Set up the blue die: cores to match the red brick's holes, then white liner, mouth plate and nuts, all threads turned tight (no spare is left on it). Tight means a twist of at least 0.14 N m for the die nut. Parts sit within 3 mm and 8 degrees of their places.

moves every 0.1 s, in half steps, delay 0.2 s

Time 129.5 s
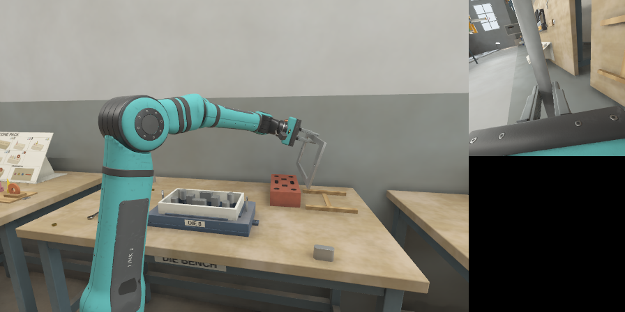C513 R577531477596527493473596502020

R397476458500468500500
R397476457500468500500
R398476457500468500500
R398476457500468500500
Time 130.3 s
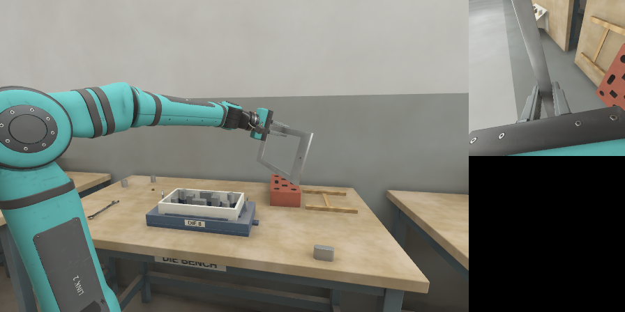C513 R544524464591527531474596491020

R395476456500466500500
R396478457500466500500
R396480456500466500500
R398486458500466500500
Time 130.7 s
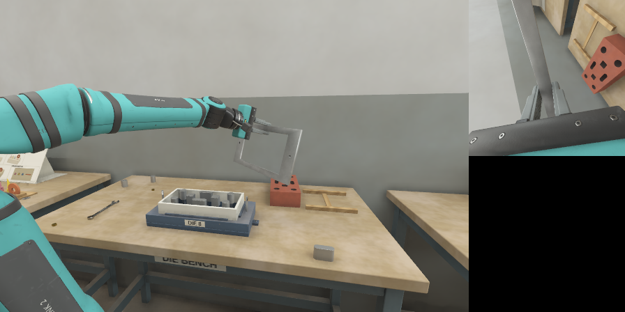C513 R523521456581527552477596485020

R412492463502470501500
R429494470500476500500
R444498476500480500500
R449498477500480500500
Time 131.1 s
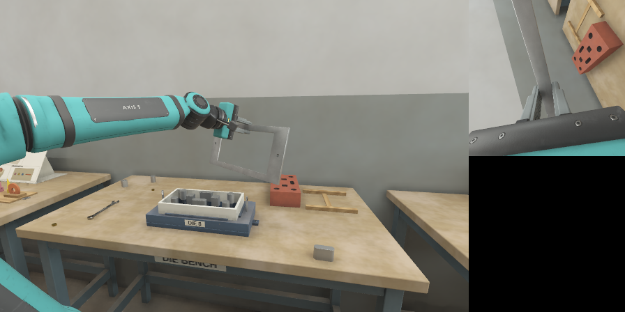C513 R508520450570527566480596482020

R448502476500480500500
R448504475500480500500
R448506475500480500500
R451506476500480500500
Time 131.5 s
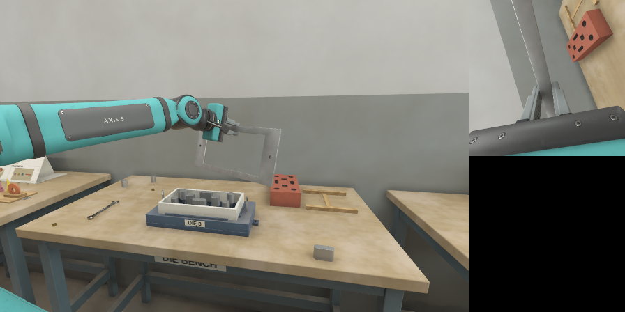C513 R498522447561527574483596479020

R451508475500480500500
R453508476500480500500
R455510477500480500500
R453512476498478501500
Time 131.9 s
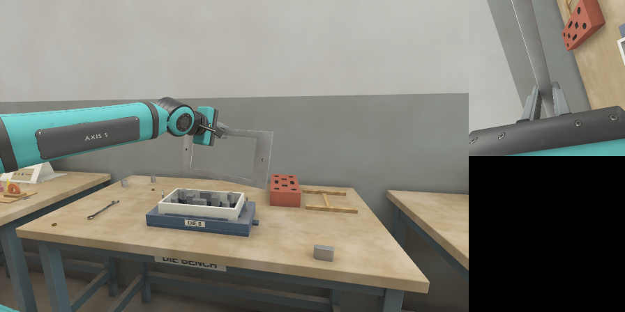C513 R489524443550527582486596477020

R440516472498472501500
R424522467500468500500
R419530465500466500500
R429538469500470500500
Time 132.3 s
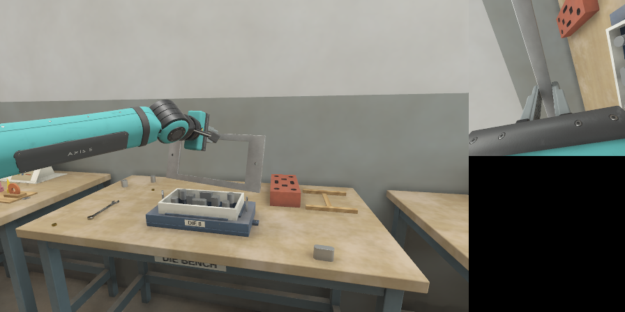C513 R477528438534528590490596474020

R454546478500478500500
R478548488
R497538495
R502526498
